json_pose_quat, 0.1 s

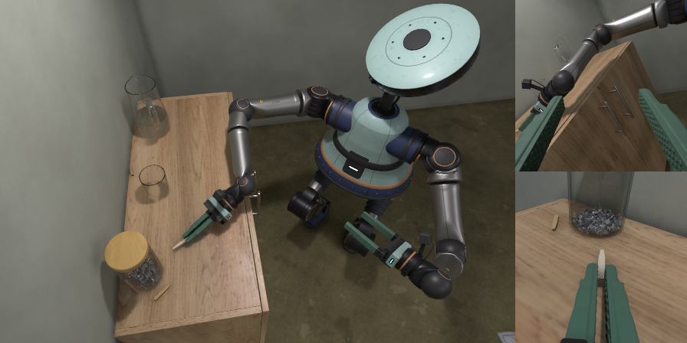R 716 -275 21, 92 -23 -30, -24 -97 0, 7. L 439 113 130, -23 -97 -7, -88 24 -40, 80. Camera 938 129 917, -49 -34 -80, -59 81 1
{"right": {"position": [0.716, -0.275, 0.021], "rotation": [0.071, 0.801, -0.099, 0.585], "gripper": 0.007}, "left": {"position": [0.439, 0.113, 0.130], "rotation": [0.437, 0.326, -0.655, 0.524], "gripper": 0.080}}

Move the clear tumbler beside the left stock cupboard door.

{"right": {"position": [0.714, -0.278, 0.012], "rotation": [0.072, 0.802, -0.099, 0.585], "gripper": 0.000}, "left": {"position": [0.439, 0.113, 0.129]}}
